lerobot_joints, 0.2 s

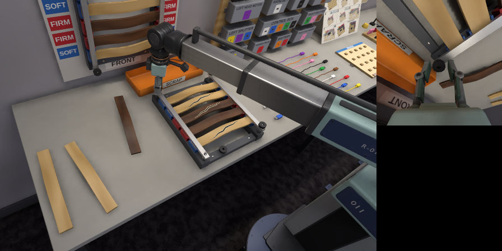R joints 69 86 189 189 0 -86 147, 356 -778 845, 0 0 -100, 58 81 0, 39. Torso joints 638. Base. Camera 726 -148 1517, -43 -47 -77, -84 53 14
{"j1.pos": 68.5, "j2.pos": 86.2, "j3.pos": 189.4, "j4.pos": 189.4, "j5.pos": 0.0, "j6.pos": -86.4, "j7.pos": 147.2, "grip.pos": 41, "t1.pos": 638.2, "forward.pos": 0.0, "left.pos": 0.0, "turn_left.pos": 0.0}

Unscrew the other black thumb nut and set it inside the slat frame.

{"j1.pos": 68.5, "j2.pos": 86.2, "j3.pos": 189.4, "j4.pos": 189.4, "j5.pos": 0.0, "j6.pos": -86.4, "j7.pos": 134.2, "grip.pos": 0, "t1.pos": 638.2, "forward.pos": -0.1, "left.pos": 0.0, "turn_left.pos": 0.0}
